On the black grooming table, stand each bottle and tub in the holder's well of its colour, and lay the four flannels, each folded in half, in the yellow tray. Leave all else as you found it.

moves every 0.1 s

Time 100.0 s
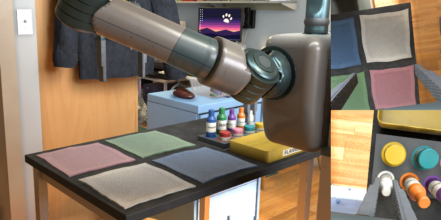C513 R589620710500600500421500438026e672536703 L468555585500600500423500436128e455501501

R500503499
R500502499
R500502499
R501502499
hold
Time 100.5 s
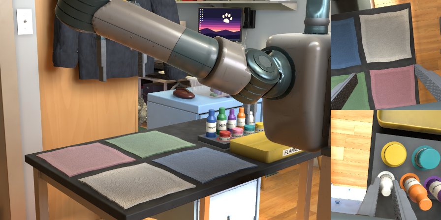C513 R589621710500600500421500438026e672537703 L468555584500600500423500436128e455501501

R501499499
hold
hold
hold
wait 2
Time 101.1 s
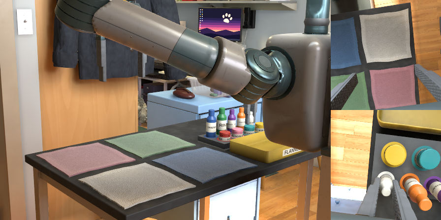C513 R589621710500600500421500438026e672537703 L468555584500600500423500436128e455502501

R500499500500500500512
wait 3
R501499499
hold
hold
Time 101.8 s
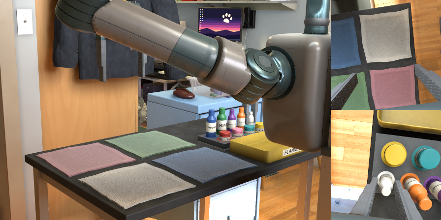C513 R589621710500600500421500438038e672537703 L468555584500600500423500436128e455501501

hold
R501491499 L503502502500503500500
R501481499 L505505504500506500494
R501467499 L508509508500509500500
R501458499 L510512510500512500494
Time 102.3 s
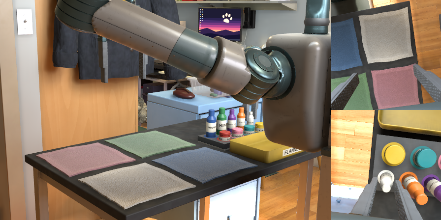C513 R589616710500600500421500438038e673535702 L469557586500600500420500441122e455502503

R501452498 L512514512500513500500
R501451498500501500500 L513515513501515500495
R498453494500503500500e497479498 L514516514501516500500
R494459489500507500503 L514517514501517500495
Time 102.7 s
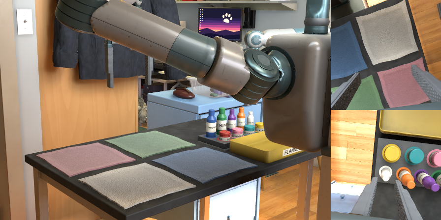C513 R589600709499600500421500439038e674529702 L473562590500600500411500455113e454502508

R486473481500512500500 L513517513500518500500
R480487474500518500500 L513517512500519500495
R475497469500521500500 L512517511500519500500e497502517
R473500467500523500500 L512517511500519500495
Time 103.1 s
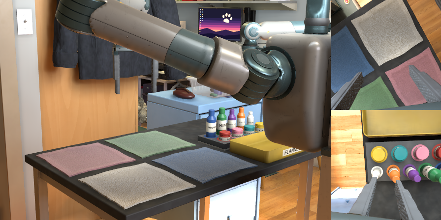C513 R583593702500600500411500454041e668524702 L478568595500600500403500475103e452504514

R473502466500523500500 L512516511501519500500
R474502466499523500504e468492504 L512516510501519500495
R474502466499523500500e467492503 L512516511501519500500
R473502466499523501500e466492502 L512516511500519500495
